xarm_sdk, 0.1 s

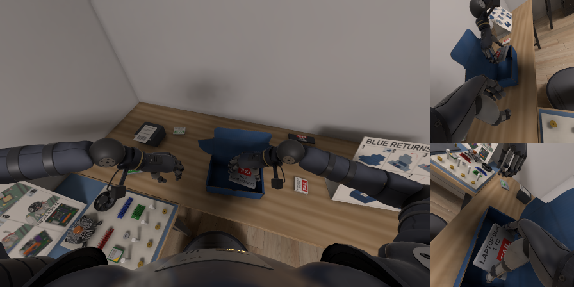R 385 -120 120, -1 0 -100, 36 93 0, 96, tips 15 -14 122, 21 105 124, 4 105 125, -12 105 121, -28 98 106. L 347 160 172, 0 0 -100, -29 96 0, 30, tips 15 -24 124, 21 -69 125, 4 -70 125, -13 -70 122, -27 -72 109. Base. Head -1 52. Camera 126 -1 664, 61 -1 -79, -1 -100 0
right.set_servo_cartesian([385.3, -120.4, 120.3, -179.9, -0.4, 158.9])
right.set_gripper_position(850)
right.move_thumb(14.5, -13.6, 122.5)
right.move_index(21.0, 105.4, 124.3)
right.move_middle(3.7, 104.8, 124.9)
right.move_ring(-12.3, 104.6, 121.1)
right.move_little(-28.1, 98.2, 105.6)
left.set_servo_cartesian([346.9, 159.9, 172.4, -179.7, 0.0, -162.9])
left.set_gripper_position(270)
left.move_thumb(15.2, -24.0, 124.4)
left.move_index(20.9, -69.1, 125.1)
left.move_middle(4.1, -69.7, 125.4)
left.move_ring(-13.0, -70.3, 121.8)
left.move_little(-27.5, -72.2, 109.1)
base.move(0.0, 0.0, 0.0)
head.move(-0.6, 52.2)

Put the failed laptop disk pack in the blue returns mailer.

right.set_servo_cartesian([403.8, -92.5, 113.1, -180.1, 0.1, 160.9])
right.set_gripper_position(785)
right.move_thumb(13.4, 13.7, 127.6)
right.move_index(20.1, 92.4, 127.3)
right.move_middle(3.8, 97.6, 125.7)
right.move_ring(-11.7, 99.6, 122.1)
left.set_servo_cartesian([346.6, 159.9, 172.3, -179.7, 0.0, -163.0])
left.set_gripper_position(272)
left.move_thumb(15.2, -24.1, 124.4)
left.move_index(21.0, -69.7, 125.7)
left.move_middle(4.1, -69.8, 125.0)
left.move_ring(-12.8, -70.5, 122.2)
left.move_little(-27.6, -72.2, 109.1)
